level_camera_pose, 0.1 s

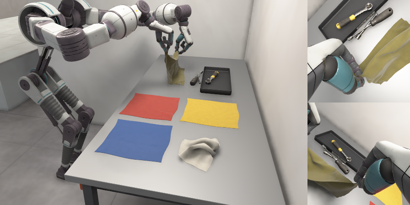R 70 358 1410, 12 99 -1, 99 -12 -6, 0, tips 12 56 149, 27 61 153, 9 56 79. L 164 438 1665, -46 86 21, -79 -50 35, 0, tips 23 -49 152, 26 -68 153, 9 -56 78. Base. Camera 1435, 0 44 90, 100 0 0
R517589603512599499599488494000t500500500i500500500m500500500 L541609666454586521421450535000t500500500i500500500m500500500 B500500500

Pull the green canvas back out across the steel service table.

R513594604512599499599488494000t512525489i504473485 L537613667449583522424444534000t502482493i502517493m500501500
